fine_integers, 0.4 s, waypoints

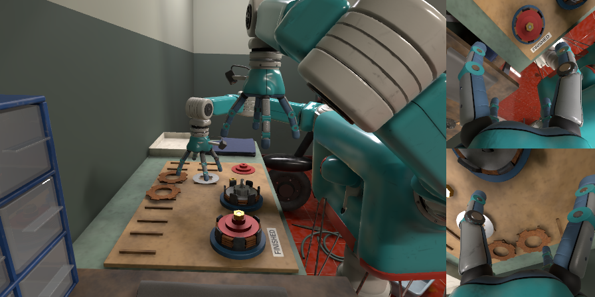R 504 -207 875, 0 0 -100, 95 30 0, 126, tips 0 -73 123, 96 0 109, 0 73 123, -96 0 109. L 352 103 1092, 0 0 -100, 0 -100 0, 126, tips 0 73 123, 73 0 123, 0 -73 123, -73 0 123. Base. Camera 430 621 1223, -1 -95 -31, -100 0 2
50373,-20745,87511,-18557,-25312,-43,12610,0,-7284,12332,9569,0,10885,0,7252,12331,-9562,0,10879,35246,10314,109205,31410,9,-25,12610,0,7273,12312,7279,0,12309,0,-7278,12309,-7280,0,12308,0,0,0

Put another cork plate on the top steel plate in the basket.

59771,-21814,86613,-19209,-24945,8,12610,0,-7196,12335,9539,0,10940,0,7218,12339,-9566,0,10851,35250,10307,109176,31412,12,-21,12610,0,7273,12311,7279,0,12309,0,-7279,12309,-7280,0,12308,-4,0,0
